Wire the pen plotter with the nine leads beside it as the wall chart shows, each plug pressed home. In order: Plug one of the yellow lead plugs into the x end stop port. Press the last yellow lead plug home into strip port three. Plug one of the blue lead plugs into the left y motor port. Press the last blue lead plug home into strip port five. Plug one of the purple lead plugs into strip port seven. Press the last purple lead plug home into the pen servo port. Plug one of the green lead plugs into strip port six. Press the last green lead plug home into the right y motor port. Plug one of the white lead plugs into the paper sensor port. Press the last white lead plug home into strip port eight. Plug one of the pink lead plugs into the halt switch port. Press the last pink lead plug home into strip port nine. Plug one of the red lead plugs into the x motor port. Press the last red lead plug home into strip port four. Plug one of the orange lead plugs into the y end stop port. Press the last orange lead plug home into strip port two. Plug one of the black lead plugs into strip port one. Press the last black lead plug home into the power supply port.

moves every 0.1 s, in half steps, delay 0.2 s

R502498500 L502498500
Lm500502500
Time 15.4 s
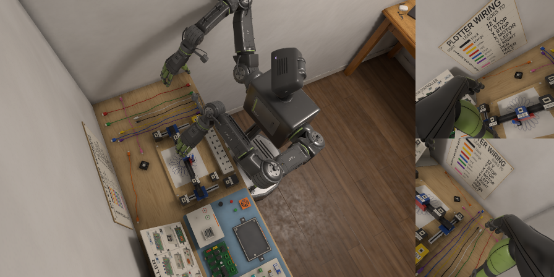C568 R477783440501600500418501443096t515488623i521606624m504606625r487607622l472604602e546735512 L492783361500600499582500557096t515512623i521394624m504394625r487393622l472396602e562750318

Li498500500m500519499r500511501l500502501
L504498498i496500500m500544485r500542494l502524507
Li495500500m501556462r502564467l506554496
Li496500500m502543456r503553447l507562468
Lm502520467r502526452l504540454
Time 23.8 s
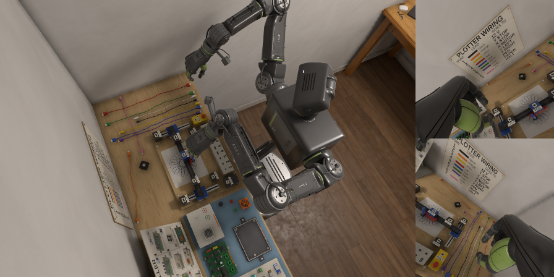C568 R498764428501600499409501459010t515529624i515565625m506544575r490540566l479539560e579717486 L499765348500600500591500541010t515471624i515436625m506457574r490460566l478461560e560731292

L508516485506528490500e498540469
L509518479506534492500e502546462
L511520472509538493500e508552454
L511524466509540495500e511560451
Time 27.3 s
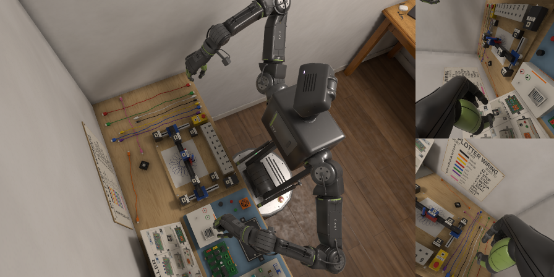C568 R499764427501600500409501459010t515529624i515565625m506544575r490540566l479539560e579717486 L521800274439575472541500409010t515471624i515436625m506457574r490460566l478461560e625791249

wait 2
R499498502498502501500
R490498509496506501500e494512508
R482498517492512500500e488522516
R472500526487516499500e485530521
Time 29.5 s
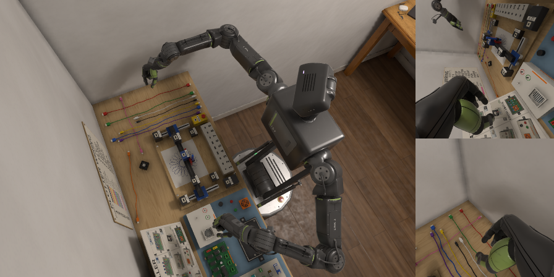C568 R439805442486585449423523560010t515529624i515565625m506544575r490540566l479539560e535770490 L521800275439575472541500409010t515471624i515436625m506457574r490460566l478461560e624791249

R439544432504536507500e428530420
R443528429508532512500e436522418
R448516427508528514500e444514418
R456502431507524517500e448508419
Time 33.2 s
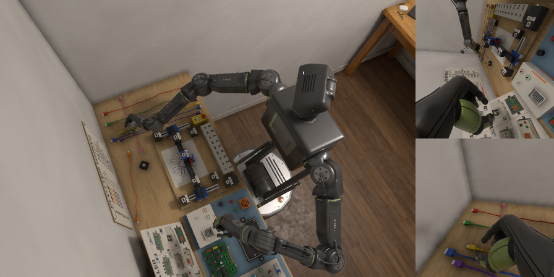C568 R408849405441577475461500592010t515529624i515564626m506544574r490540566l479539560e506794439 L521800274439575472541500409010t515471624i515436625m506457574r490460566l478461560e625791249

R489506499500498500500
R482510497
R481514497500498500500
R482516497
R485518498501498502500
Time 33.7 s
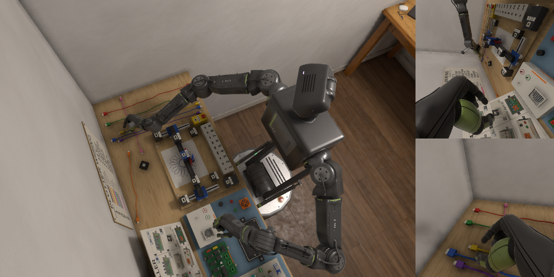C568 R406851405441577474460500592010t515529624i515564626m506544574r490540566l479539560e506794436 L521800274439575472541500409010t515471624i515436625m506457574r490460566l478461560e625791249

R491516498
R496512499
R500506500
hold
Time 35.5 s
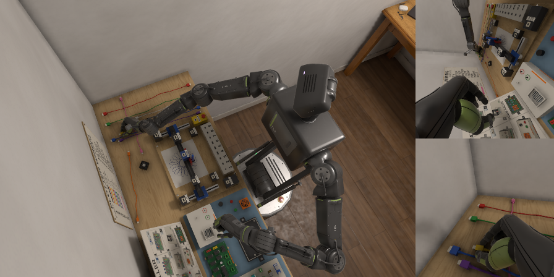C568 R402856403442576472458501591004t516532625i516557626m506544574r490540566l479539560e505796427 L521800274439575473541500409010t515471624i515436625m506457574r490460566l478461560e625791249

Rt500514496i502485495m500500497r500500497l500500497
R501502504t500520494i503482493
R503484503502498499500m500500497r500500497
R505464505501498498500t500522493i502483493m500500497r500500497l501501498
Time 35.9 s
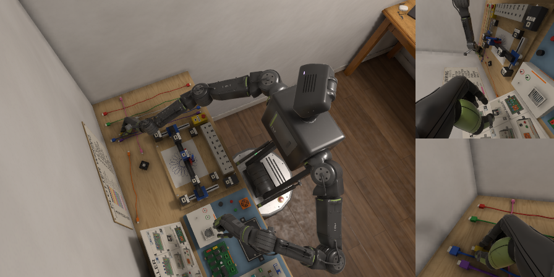C568 R402856404442577472458501591002t516531625i517553626m506544573r490540565l479539559e505796427 L521800274439575472541500409010t515471624i515436625m506457574r490460566l478461560e625791249

R513440509503494495500t501518495i499490496m500500497l501501498e493468550
R520426511506488492500t503511497i499497499m500500497r500500497l501501498e494458562
R530416517508484485500t505512497i500496498m500500497r500500497l500500498
R536408519511480480500i500497499m500500497l500500498
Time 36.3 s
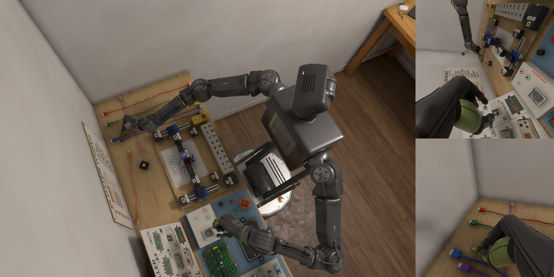C568 R403850404444578472456501590000t511539623i519541622m506544569r490540562l479540556e505793434 L521800274439575473541500409010t515471624i515436625m506457574r490460566l478461560e625791249

R543398521514474477500t506511497i500498499m500500497r500501498l500500498
R550394523518468474500t506510498i500501500m500501499l500501499
R556388528524464473500t506509498m500500501r500502500l500500501e509438554
R560384529527460472500t506505499i499504501l500500501e511432547
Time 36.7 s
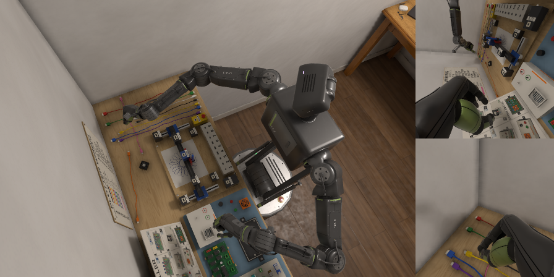C568 R410831408459587472443500582000t509539624i518543623m506544566r490540559l479540553e505783449 L521800274439575472541500409010t515471624i515436625m506457574r490460566l478461560e625791249

R561382526530454473500t505502500i499506502m500499503r500500503l500499503
R558382523530452475500i500506502m500500504r500499504l500499503
R553384520533450478500m500500505r500499505l501499504
R551386519534448480500m500500504
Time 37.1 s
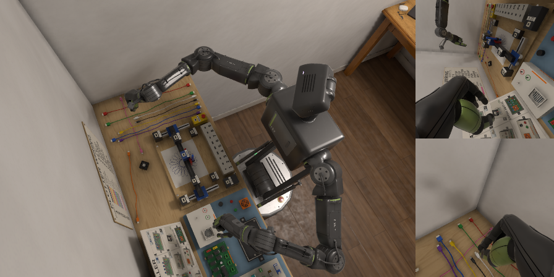C568 R423808414484597481422499562000t509539624i518545624m506544567r490542559l478540554e508770460 L521800274439575472541500409010t515471624i515436625m506457574r490460566l478461560e625791249

R549386518533446485500i500505501m500500503r500500502
R548388516533444491500t504502499r500500502l500500501
R547390514534444495500m500500501e510452507
R547394512534444497500
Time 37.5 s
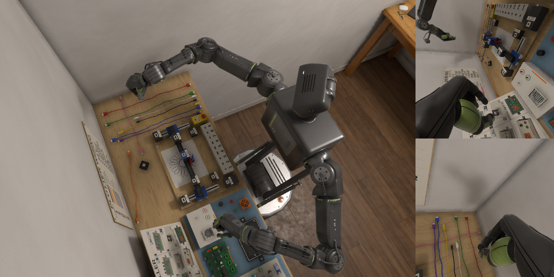C568 R434784419501600503404500529000t510539624i518546624m506543572r490541564l479539558e510760463 L521800274439575472541500409010t515471624i515436625m506457574r490460566l478461560e625791249

R547398504534442501500t504503499i500503500
R547404491530440504500t504504499m500500499r500500499l500500499
R550414471527438507500m500500498r500500498
R552424450525436509500r500500497l500500498
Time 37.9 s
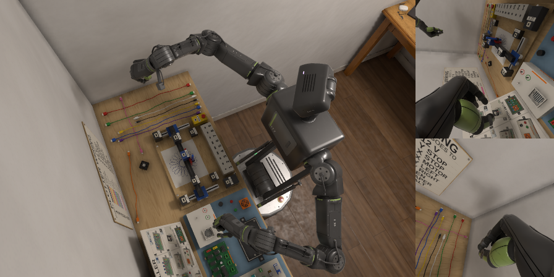C568 R444761422496596527401499486000t510538624i519546624m506543573r490541565l479539559e513751465 L521800274439575472541500409010t515471624i515436625m506457574r490460566l478461560e625791249

R551436432522436512500m500500498
R552446419518436512500t503504499e497474482
R554454410514438513500i500504501e497476480
R552460402512438513500m500500499e492478473
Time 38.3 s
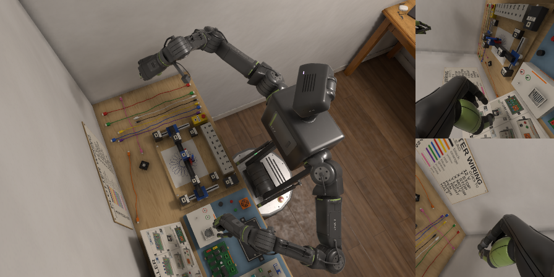C568 R453744413473589538418499443000t510538624i519546624m506543571r491541563l479539557e513745464 L521800274439575472541500409010t515471624i515436625m506457574r490460566l478461560e625791249

R550466397510438514500
R550470390506440515500t503503499i500504501
R549478387504440513500
R547480385504442513500
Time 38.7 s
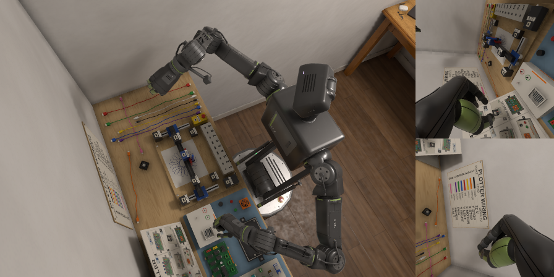C568 R463735392449581528453500412000t510538624i519546624m506544570r491541562l479539557e512740458 L521800274439575472541500409010t515471624i515436625m506457574r490460566l478461560e625791249

R546482383502442514500i501504501r499500499l500501499
R544486382499444513500i501504501m500500499r499501499e484494442
R542488382497444511500i501504501r500501498
R539490387497448511500l501500499
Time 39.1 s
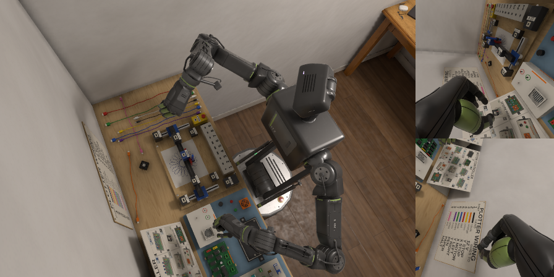C568 R473731366433574504494501400000t510538623i519546624m506544570r490541562l478539556e508739447 L521800274439575472541500409010t515471624i515436625m506457574r490460566l478461560e625791249

R535494395496452509500r500500499
R531494404496458507500
R526496416497462505500
R525496425497466505500
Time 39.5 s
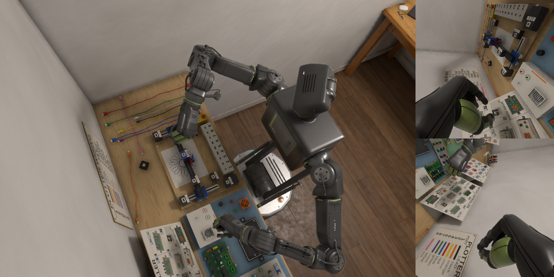C568 R481729340432569476533500406000t510539623i520546624m506544569r490541561l479540555e504739433 L521800274439575472541500409010t515471624i515436625m506457574r490460566l478461560e625791249

R520498438495474505500
R515498450497478505500m500500499e502502462
R512498461497482503500
R510496470497486503500i500504501
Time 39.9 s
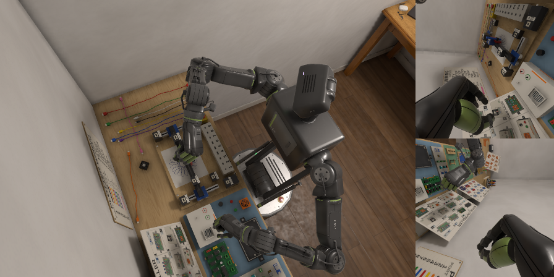C568 R486729322437566459555500416000t511539623i520546624m506544569r490541561l479540555e503740420 L521800274439575473541500409010t515471624i515436625m506457574r490460566l478461560e625791249

R506498484498492501500
hold
hold
R502498506
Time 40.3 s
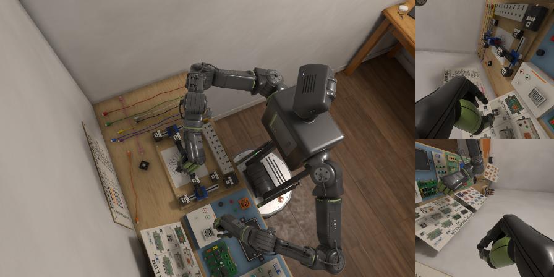C568 R488729314441564451564500423000t510539623i520546624m507544568r490541561l479540555e504740414 L521800274439575472541500409010t515471624i515436625m506457574r490460566l478461560e625791249

hold
hold
R502498506
R502500506i500505501
Ri500505501
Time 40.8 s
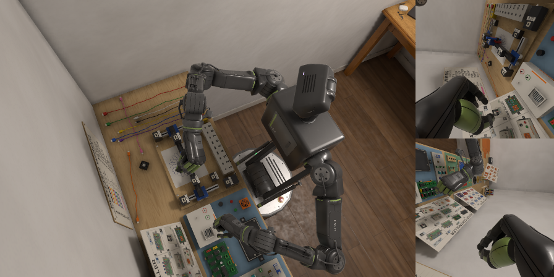C568 R488729314441564451563500423000t510539623i520546624m507544568r490541561l479540555e504740414 L521800274439575473541500409010t515471624i515436625m506457574r490460566l478461560e625791249

Rt502502499i500505501
Ri500504501
hold
R498500509502504499500t502501500i501505501m500500501
R495506518503512497500t502495500i501511502m500500503r500500502l500500502
R489514526505520495500t502489501i500519503m500500505r500498503l500499504
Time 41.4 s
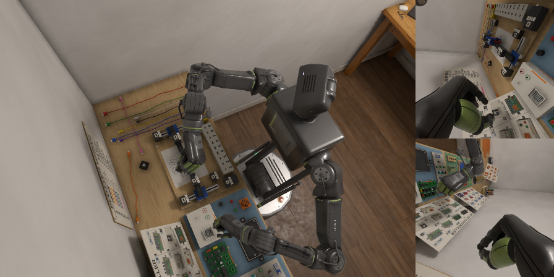C568 R488729314441564451563500423000t510538623i520546624m507544568r490541561l479540555e504741415 L521800274439575473541500409010t515471624i515436625m506457574r490460566l478461560e625791249

R484518533504526491500t502487500i499523502m500500505r500498504l500499504
R480522539505530488500t501491501i499515500r500499503
R477526544507536488500t501497500i498506499
R474532549506542486500r500501501
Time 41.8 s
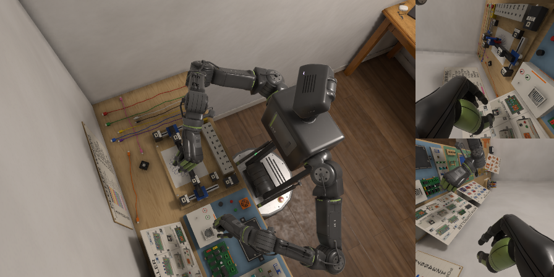C568 R486732319438568461553500415007t512530624i520561627m507543572r490540563l479539558e504740418 L521800274439575473541500409010t515471624i515436625m506457574r490460566l478461560e625791249

R469534552505546482500t501502500i498499499m500500501r500501501
R466538555505548480500i498499499
R464538558503548481500i498499500e502496529
R464538558501550481500t501501500e502498529
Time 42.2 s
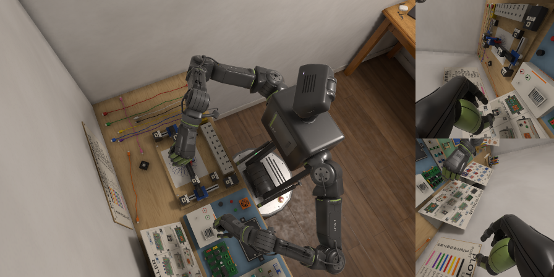C568 R480739329438576484525500403013t513527624i518567626m506543574r490540565l479539559e503740424 L521800274439575473541500409010t515471624i515436625m506457574r490460566l478461560e625791249

R462538558499550482500i499499500
R462540558497550480500
R462540558495548481500
R460540559495548481500i499500500
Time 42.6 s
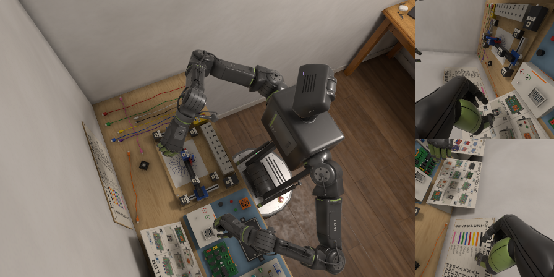C568 R472748342447585506488500401012t514528624i516566626m507543574r490540566l479539559e504741430 L521800274439575473541500409010t515471624i515436625m506457574r490460566l478461560e625791249

R460542559493550481500t500501501
R460542559491550482500
R460540559489550484500
R460542559487550485500
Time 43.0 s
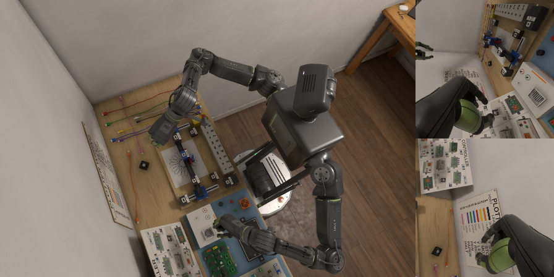C568 R463758355465592518453500412011t514528624i515566626m507543574r490540566l479539559e503744436 L521800274439575473541500409010t515471624i515436625m506457574r490460566l478461560e625791249

R460542559486548485500e502520529
R460544559484548488500e502522529
R460544559482548488500e504520530
R460546557483548490500t501500500e503524526
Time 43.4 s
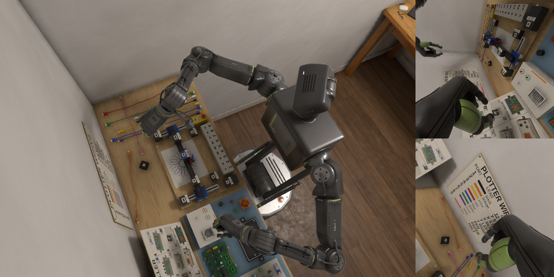C568 R455767367484597519425500434011t514529625i515566626m507543574r490540566l479539559e503749442 L521800274439575473541500409010t515471624i515436625m506457574r490460566l478461560e625791249

R460546557481548493500
R462544556480550495500
R461548554480550495500
R461548553480548495500
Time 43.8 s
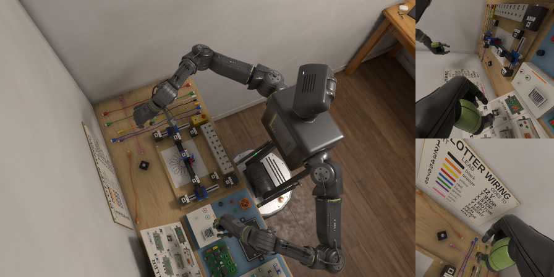C568 R447778378496599509406500465010t515529625i515566626m507543574r490540566l479539559e504754448 L521800274439575472541500409010t515471624i515436625m506457574r490460566l478461560e625791249

R461550553479548498500
R460552549478548502500
R461554546478548504500
R460556542479548506500e506524513
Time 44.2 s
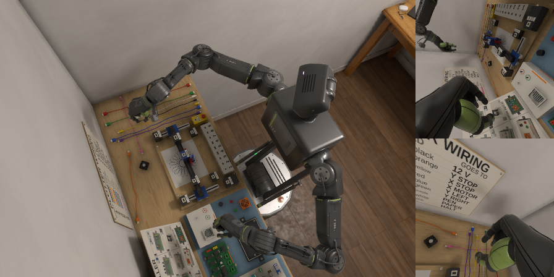C568 R438789389501600494400501501010t515529625i515566626m507543574r490540566l479539559e505761453 L521800274439575472541500409010t515471624i515436625m506457574r490460566l478461560e625791249

R459558539477548508500
R459562532478548510500
R460568528479546512500
R459572526479544514500
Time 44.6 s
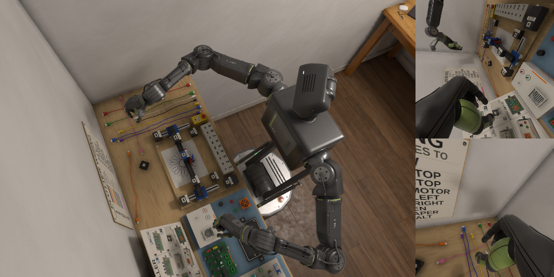C568 R428801398492597479407500537010t515529625i515566626m507543574r490540566l479539559e506767457 L521800274439575472541500409010t515471624i515436625m506457574r490460566l478461560e625791249

R461576523482544516500
R464578520482544517500
R466582518483542519500e493542469
R470582512485538519500e494538464
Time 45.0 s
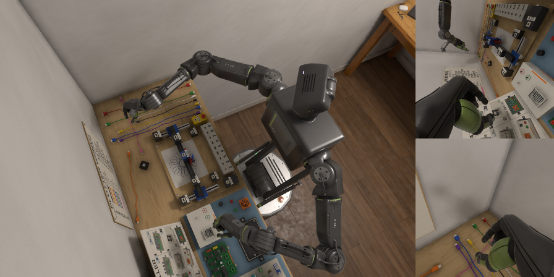C568 R418817403474592470424500565010t515529625i515566626m507543574r490540566l479539559e506775455 L521800274439575472541500409010t515471624i515436625m506457574r490460566l478461560e625791249

R475580509486532518500
R481574505488526516500
R486566502492520515500
R489554499495516512500
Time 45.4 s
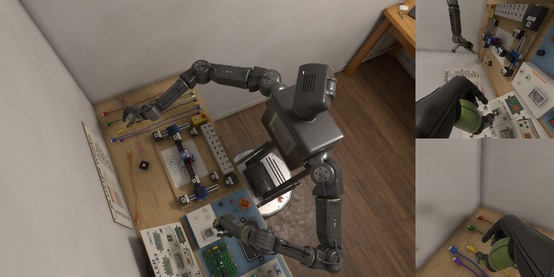C568 R411835406454584470445500584010t515529625i515566626m507543574r490540566l479539559e505784448 L521800274439575472541500409010t515471624i515436625m506457574r490460566l478461560e625791249

R494544500496512509500
R498528499496506507500
R500510500
hold
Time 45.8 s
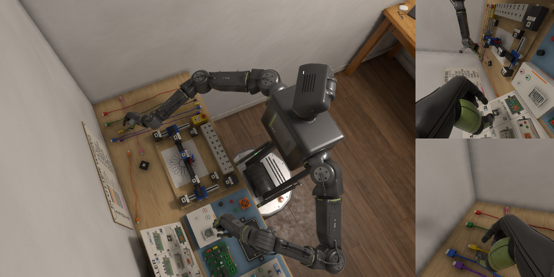C568 R407847406444578472456500590010t515529625i515566626m507543574r490540566l479539559e506792441 L521800274439575472541500409010t515471624i515436625m506457574r490460566l478461560e625791249

hold
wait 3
R501496498
hold
hold
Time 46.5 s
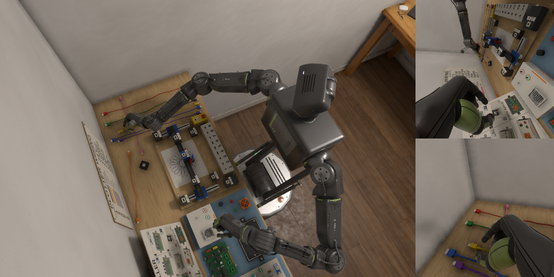C568 R407849406442577472457500590010t515529625i515566626m507543574r490540566l479539559e506793440 L521800274439575472541500409010t515471624i515436625m506457574r490460566l478461560e625791249

hold
R496502501500502500500
R490508501
R484512500
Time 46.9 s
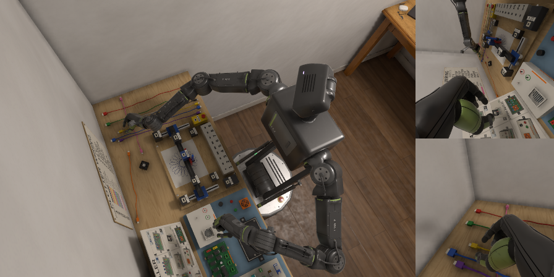C568 R407849405442577472457500590010t515529625i515566626m507543574r490540566l479539559e506793440 L521800274439575472541500409010t515471624i515436625m506457574r490460566l478461560e625791249

R482514501
R484516500
R486518502500502500500
R492518500
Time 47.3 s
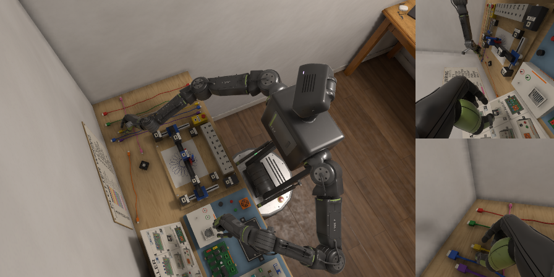C568 R403852405442577472457500590010t515529625i515566626m507543574r490540566l479539559e505794434 L521800274439575472541500409010t515471624i515436625m506457574r490460566l478461560e625791249

R496514499
hold
hold
hold
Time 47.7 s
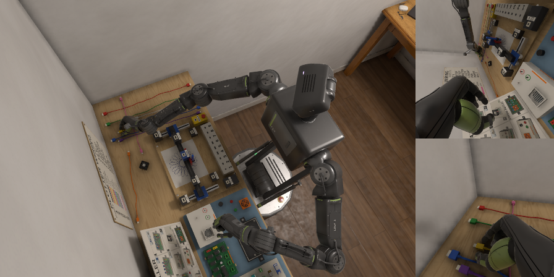C568 R400856405442577473458500591010t515529625i515566626m507543574r490540566l479539559e505795426 L521800274439575472541500409010t515471624i515436625m506457574r490460566l478461560e625791249

hold
R503500503502500501500
R503502503
R502504501
hold
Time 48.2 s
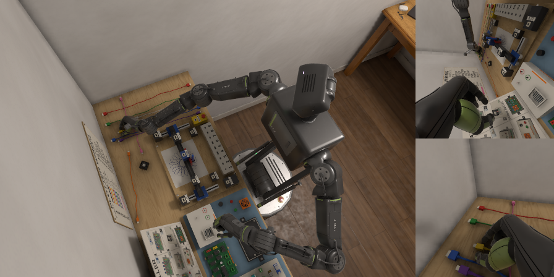C568 R400856405441577474458499591010t516529625i515566626m507543574r490540566l479539559e505796426 L521800274439575472541500409010t515471624i515436625m506457574r490460566l478461560e625791249

R501504502t498500500i500499500
Rt498500499
R502504501
Rt497500499
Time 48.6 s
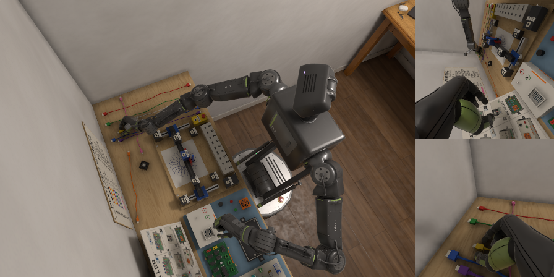C568 R400856405441577474458499591010t516529625i515565626m507543574r490540566l479539559e505796425 L521800274439575472541500409010t515471624i515436625m506457574r490460566l478461560e625791249

Ri500499500
Rt498504500i500495500
hold
Ri501494500
Rt499504500i501493500
Rt499504500i501494500
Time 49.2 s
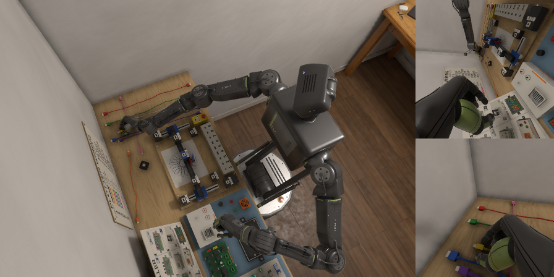C568 R400856405441576474458499591007t516530624i515562626m507543575r490540566l479539559e505796425 L521800274439575473541500409010t515471624i515436625m506457574r490460566l478461560e625791249

Rt499504500i501493500
Rt498501500i500496499
Rt499507498i501492497m500500499r500500499
Rt499512496i502487494m500500497r500500497l501500497
